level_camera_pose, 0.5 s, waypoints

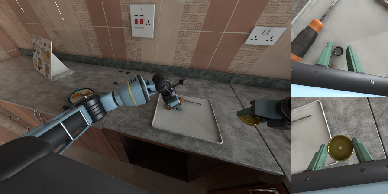R 388 295 212, 18 86 48, 93 0 -36, 57. L 192 414 368, 59 80 5, 10 -1 -99, 32. Base. Head 17 43. Camera 445, 0 68 73, 100 0 0
R597574303518586548593500464057 L548603342559580505510499401032 B500500500 E500500

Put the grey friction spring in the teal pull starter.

R597574303518586548593500464047 L548604342559580506511500401000 E501500
